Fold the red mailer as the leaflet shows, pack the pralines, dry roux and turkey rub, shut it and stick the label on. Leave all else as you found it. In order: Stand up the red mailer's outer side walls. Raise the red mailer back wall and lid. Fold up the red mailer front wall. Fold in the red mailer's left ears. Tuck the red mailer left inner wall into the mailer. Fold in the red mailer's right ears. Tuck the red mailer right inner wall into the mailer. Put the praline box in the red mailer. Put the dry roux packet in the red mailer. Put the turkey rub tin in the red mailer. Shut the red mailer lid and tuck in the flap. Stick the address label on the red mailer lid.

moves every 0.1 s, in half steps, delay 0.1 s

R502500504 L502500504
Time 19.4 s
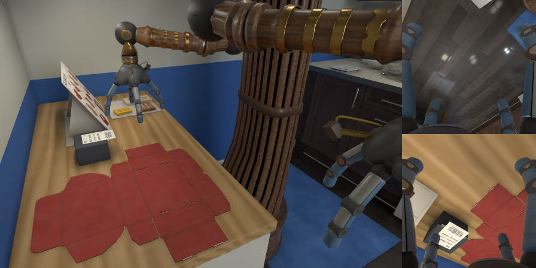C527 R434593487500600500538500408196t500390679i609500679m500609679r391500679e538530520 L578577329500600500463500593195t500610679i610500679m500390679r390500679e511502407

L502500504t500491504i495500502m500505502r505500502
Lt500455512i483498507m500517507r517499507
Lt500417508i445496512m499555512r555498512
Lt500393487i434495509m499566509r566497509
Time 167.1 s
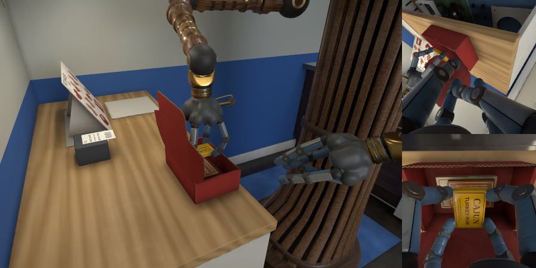C527 R501603425500600500470500405077t500451678i547504677m504547677r454497677e485494522 L562596385425557534552582476000t500471659i532495689m499463690r468497689e700501334

R501546503
R501548503e503534486
R501540503e504528484
R502530501e503520490
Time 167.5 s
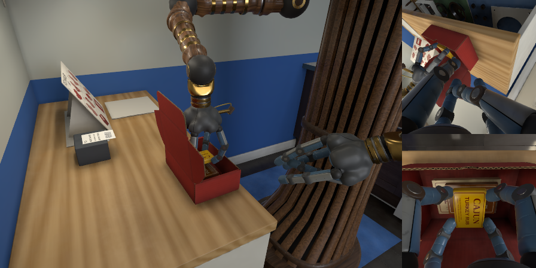C527 R501611425500600500470500405077t500451678i547504677m504547677r454497677e485499521 L562596386426557534552582476000t500471659i532495689m499463690r468497689e700501334

R503522504t501512496i489493497m493486496r510506497e503518490
R503514504t500504499i496496499m496496499r503504499
Rt500499500i501500500m500501500r499500500
Rt500498500i501499500m500501500r499501500
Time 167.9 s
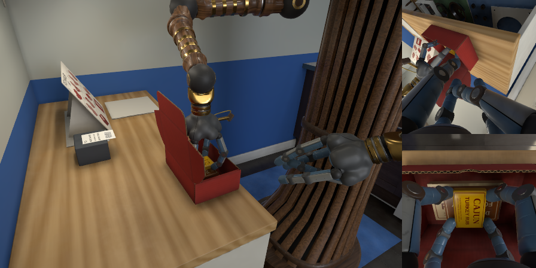C527 R501616425500600500470500405078t500451678i547505677m504548678r454496677e486502520 L562596385425557534552582476000t500471659i532495689m499463690r468497689e700501334

Rt500498500i502498500m499502500r498501500
Rt500498500i502498500m499502500r497501500
Rt500494500i506498500m498507500r493502500
Rt500487500i514496501m496514501r485504501
Rt500490500i513496501m497512501r487503501
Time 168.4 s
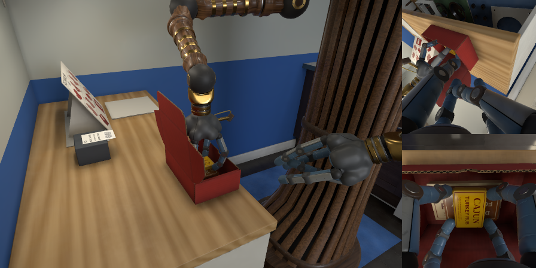C527 R501616425500600500470500405086t500446678i551505677m504552678r449496677e486502520 L562596385425557534552582476000t500471659i532495689m499463690r468497689e700501334

Ri508497501m497507500r492502501
Rm499503500
Rm499501500
hold
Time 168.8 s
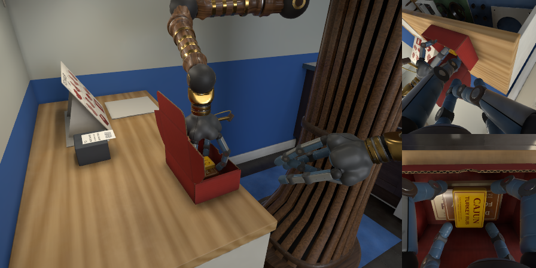C527 R501616425500600500470500405108t500436678i563501678m500563679r437500678e486502520 L562596385425557534552582476000t500471659i532495689m499463690r468497689e700501334

hold
R501462503
R502424505
R499420515e496454516 Le476496490
R493436530r499500500e497456523
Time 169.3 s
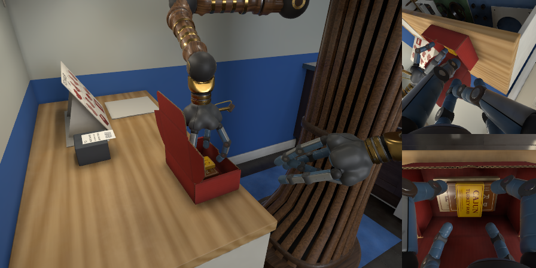C527 R501605426500600500470500404108t500436678i563501678m500563679r437500678e485497522 L562596385425557534552582476000t500471659i532495689m499463690r468497689e700501334

R484446557
R477454583
R473460594496498498500e496478597
R470466595492498498500e501480614
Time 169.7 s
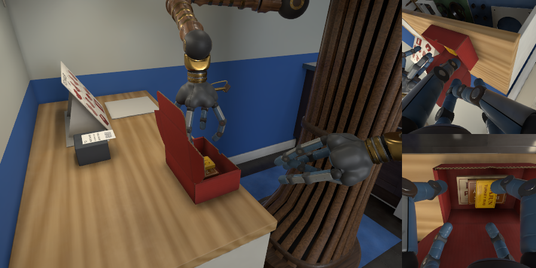C527 R497594439500600499471499404108t500436678i563501678m500563679r437500678e484487535 L562596385425557534552582476000t500471659i532495689m499463690r468497689e700501334

R468466594483496498500e511486630
R468468594477494497500e522496647
R468470596474494498500e533508651
R466472595474494498500e544522652
